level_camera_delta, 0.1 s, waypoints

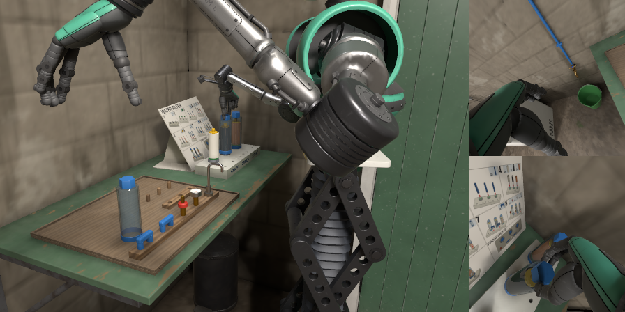R -37 320 1619, 0 100 1, 21 -1 98, 36, tips 15 21 124, 24 72 126, 6 73 125, -9 40 59, -22 40 53. L -203 80 536, 0 100 0, 100 0 -8, 96, tips 15 12 123, 21 -106 124, 4 -106 125, -13 -107 122, -28 -104 102. Base. Camera 542, 0 30 95, 100 -1 0

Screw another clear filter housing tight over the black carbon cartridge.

R500500500500460500508t500494500i499507500m500505500r500500500l501500501 L500500500 B500500500
